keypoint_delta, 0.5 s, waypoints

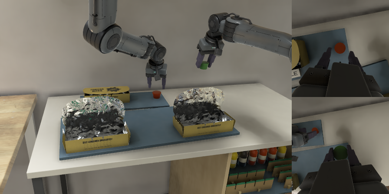R 263 311 1114, -11 91 41, 96 0 26, 42. L 63 442 1187, 7 91 42, 99 0 -16, 57. Base. Camera 1387, 1 39 92, 100 -2 0

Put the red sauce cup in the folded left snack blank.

R500500500504500501495500498 L502555523496501500505501498 B500500500
